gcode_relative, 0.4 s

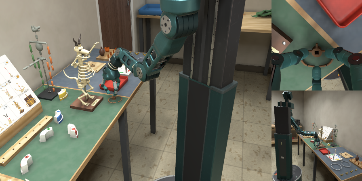R 39 -518 828, 0 0 -100, -70 71 0, 36, tips 0 -27 152, 23 13 152, -23 13 152. Base. Camera 762 598 1592, -54 -68 -50, -76 64 -4

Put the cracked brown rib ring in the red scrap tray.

G91 G1 X-0.5 Y0.2 Z-26.5 A0.0 B0.0 C0.0 S36.7
